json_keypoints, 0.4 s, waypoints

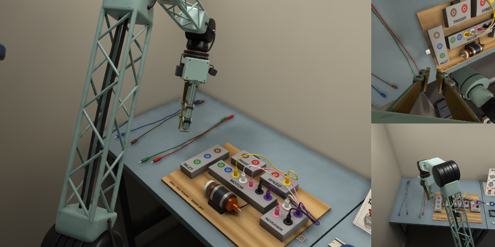R 350 -545 160, -16 38 -91, -84 43 33, 24. Camera -551 133 897, 67 -51 -55, -62 -78 -4
{"arm": {"points": [368.7, -590.7, 269.4, 368.1, -553.9, 153.1, 331.3, -535.3, 167.4]}}

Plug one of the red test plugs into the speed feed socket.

{"arm": {"points": [405.6, -603.6, 203.8, 426.3, -533.1, 106.5, 382.9, -530.1, 109.2]}}
